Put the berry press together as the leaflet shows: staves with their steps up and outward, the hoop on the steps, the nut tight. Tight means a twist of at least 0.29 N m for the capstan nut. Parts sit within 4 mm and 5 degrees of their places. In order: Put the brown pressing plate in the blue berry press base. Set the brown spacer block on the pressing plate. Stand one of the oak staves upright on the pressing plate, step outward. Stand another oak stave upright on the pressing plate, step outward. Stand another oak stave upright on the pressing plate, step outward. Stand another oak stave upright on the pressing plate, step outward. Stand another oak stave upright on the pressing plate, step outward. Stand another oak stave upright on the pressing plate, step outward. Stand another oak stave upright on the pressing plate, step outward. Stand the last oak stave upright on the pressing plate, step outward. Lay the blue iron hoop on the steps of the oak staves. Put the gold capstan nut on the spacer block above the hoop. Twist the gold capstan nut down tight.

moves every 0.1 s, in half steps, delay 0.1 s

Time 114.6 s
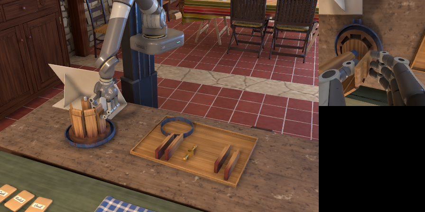C529 R426698597484598509590518460029t500452676i530504674m500505674r470504674e468552643

R500464500
R503446501500502500500
R508436498498506501500e524464526
R527438491496518500500
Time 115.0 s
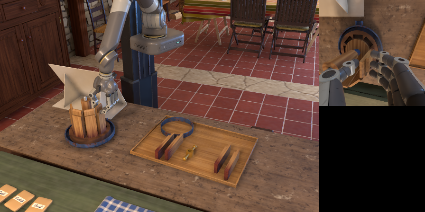C529 R427689597484598508590518459029t500453676i530504674m500505674r470504674e469548646

R548452485491530500500
R567476478489544501500
R586496470487558500500
R599510466484566499500
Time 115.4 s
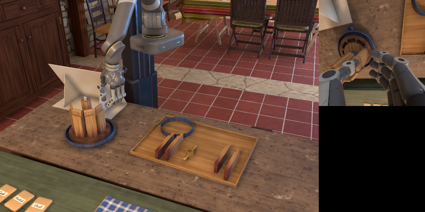C529 R441681592486599504571513430029t500453676i530504674m500504674r470504674e481541650

R606518467481568498500
R606520467483568497500
R606518467482570496500
R606520467483570493500
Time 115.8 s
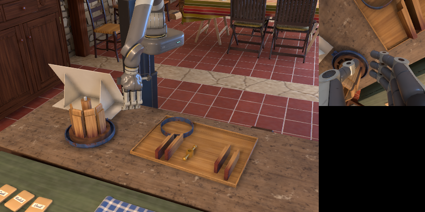C529 R462685586489599498532502405029t500453676i530504674m500504674r470504674e492542648

R605520468483568493500
R604518466483568493500
R606520465484570490500
R606520465485570487500
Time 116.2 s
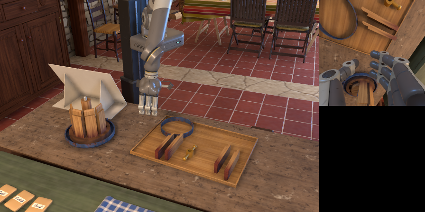C529 R488690577492599490472488405029t500453676i530504674m500504674r470504674e513548647

R606520467485568487500
R606518467485568487500
R606518467486568485500
R604520466485568483500
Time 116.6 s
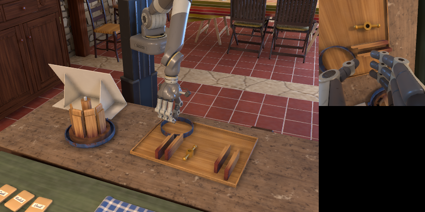C529 R509693571494599484432484429029t500453676i530504674m500504674r470504674e526553648

R602520467487568482500
R605520468487568482500
R606520465488568481500
R606520465487568479500
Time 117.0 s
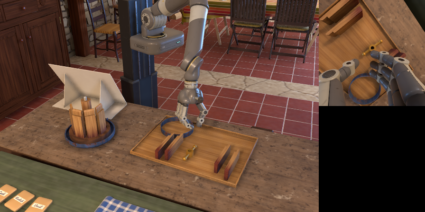C529 R536698562498597476402493481029t500453676i530504674m500504674r470504674e547567652

R604520466487566478500
R598524469488564477500
R590530470491558478500
R572538475491546482500
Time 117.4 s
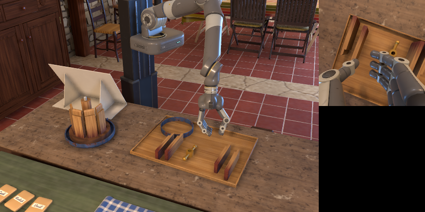C529 R558703555500595469405510529029t500453676i530504674m500504674r470504674e561582657

R551544481494534487500
R527544491496520491500
R509540496
R501524497497502499500
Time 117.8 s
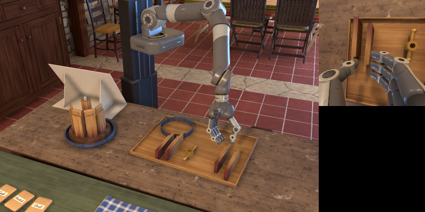C529 R566713553501594466412517544029t500453676i530504674m500504674r470504674e564592657

hold
hold
hold
hold
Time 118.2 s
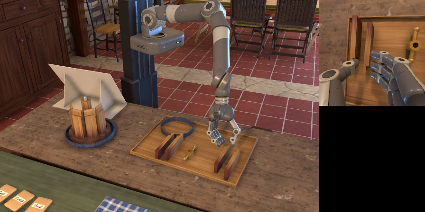C529 R566713552501594466412517545029t500453676i530504674m500504674r470504674e565593657

hold
R500508500
R502516499
R502522499
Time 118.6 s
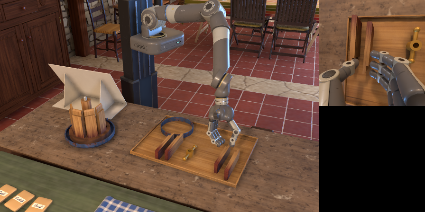C529 R566715552501594466412517545029t500453676i530504674m500504674r470504674e565594657

R502526499
R500528500
R498530501
R498528501
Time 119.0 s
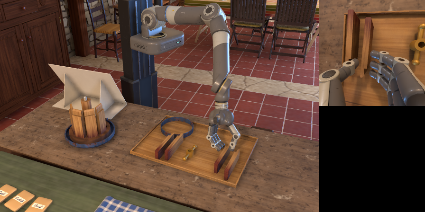C529 R566721552501594466412517545029t500453676i530504674m500504674r470504674e564598656

R496524502
R495518503
R495512503
R498506501
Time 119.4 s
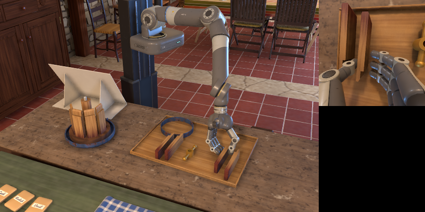C529 R565725553501594466412517545029t500453676i530504674m500504674r470504674e564601655

hold
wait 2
Rt500507500m500489494
hold
Rm500489493
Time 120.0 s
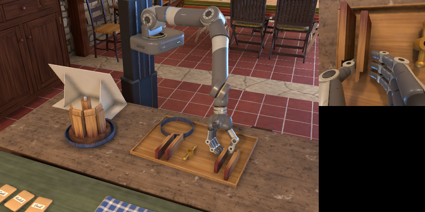C529 R565726553501594466412517545022t500455676i530504674m500500671r470504674e564601654

Rt500504500m500489493
R498500501t500504500m500489493
Rt500506500m500489493
Rt500509499m500490492
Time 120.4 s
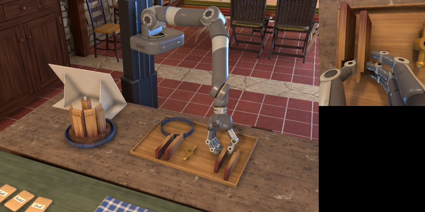C529 R565726553501594466412517545013t500457676i530504674m500493667r470504674e564601654

Rt500512498m500490492
Rt500514497
Rt500516497
hold
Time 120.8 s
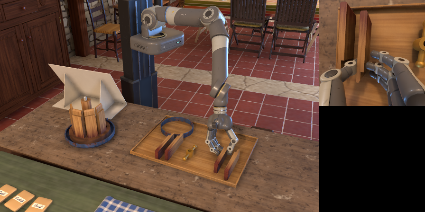C529 R565726553501594466412517544012t500458676i530504674m500493667r470504674e564601654

hold
R500488500t500501500m500493496
R499476498m500493495
R498464496t500501499
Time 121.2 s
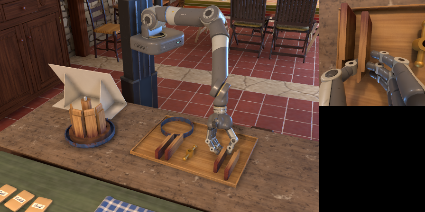C529 R565724552501594466412517545013t500458676i530504674m500494667r470504674e564599655

R496458496t500502499
R495450489t500503499e501478506
R491446487502500499500t500506499
R491442482
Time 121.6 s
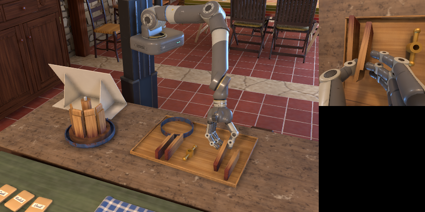C529 R564715551501594466412517545013t500456676i530504674m500492665r470504674e564595656

R487436478502500499500
R486430476
R486426476502500499500
R488426477504500498500
